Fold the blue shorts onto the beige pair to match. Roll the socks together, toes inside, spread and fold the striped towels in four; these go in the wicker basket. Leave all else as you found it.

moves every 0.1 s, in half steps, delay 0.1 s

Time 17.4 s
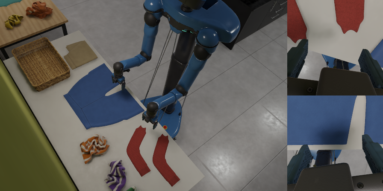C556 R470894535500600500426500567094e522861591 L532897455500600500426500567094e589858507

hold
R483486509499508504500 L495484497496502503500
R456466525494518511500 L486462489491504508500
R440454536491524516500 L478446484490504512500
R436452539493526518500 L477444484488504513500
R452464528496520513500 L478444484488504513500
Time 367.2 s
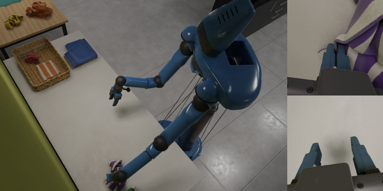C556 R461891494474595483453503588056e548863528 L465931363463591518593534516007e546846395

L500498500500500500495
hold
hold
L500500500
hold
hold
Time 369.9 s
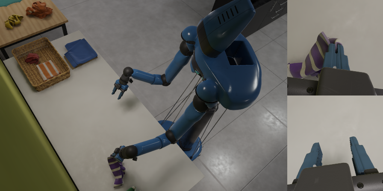C556 R467888506463585462423495563053e562869537 L472892391452585519539501592003e567865416

R507496513497488507500 L502474532520470496500
R507496513498488509500 L502474532519472494500
R508496511496488509500 L502472532521472494500
R506496511495488507500 L504472530523472493500
R506496511497488507500 L504472532524474495500
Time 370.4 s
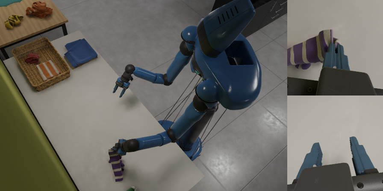C556 R469887509462581455417491554053e565870539 L472884400450584522511481598003e568866419

R506496511497488507500 L505472534524474495500
R508496511497488507500 L505472534523476493500
R508496511497488507500 L504472532525476493500
R506494509498488509500 L504472532525476493500
R506494509498490509500 L505472534525476493500
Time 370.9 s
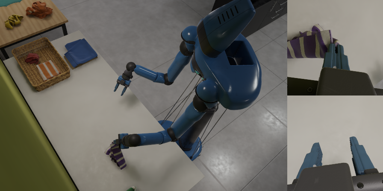C556 R471886512462577448411486544053e567870541 L473877409448581528486460591003e568866421

R506496509497490507500 L507472533525476493500
R508496509497488507500 L507472533527476493500
R508496509497488507500 L504470532527476493500
R508496509497488507500 L504470532525476493500
R506496509497488507500 L504472532525476493500
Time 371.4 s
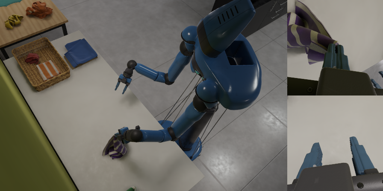C556 R473885514463573442408481535053e569871542 L475869418447577535463442572003e569867422

R506496509497488507500 L504472532525478493500
R508494511497488507500 L504470532525478493500
R508494509497488507500 L505470534527476493500
R508496509498488509500 L507470533527478493500
R508496509498488509500 L507468533527480491500
